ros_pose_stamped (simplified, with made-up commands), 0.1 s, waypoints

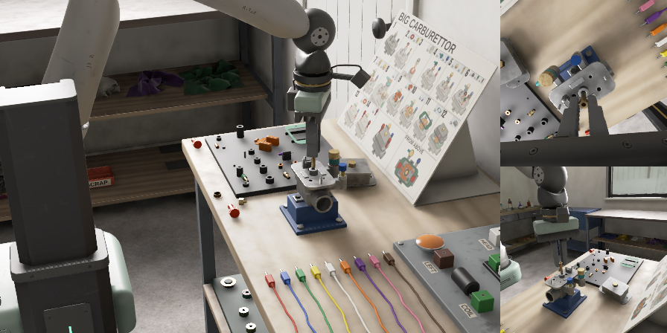R 34 -476 1000, 0 0 -100, -87 49 0, 11. Camera -1285 -23 1649, 87 -22 -44, -26 -96 -3
pose: {position: {x: 0.0343, y: -0.4756, z: 0.9997}, orientation: {x: 0.504, y: -0.863, z: 0.000, w: 0.000}}
gripper: {position: 0.0109}

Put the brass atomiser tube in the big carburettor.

pose: {position: {x: 0.0343, y: -0.4755, z: 0.9948}, orientation: {x: 0.503, y: -0.864, z: 0.000, w: 0.001}}
gripper: {position: 0.0082}
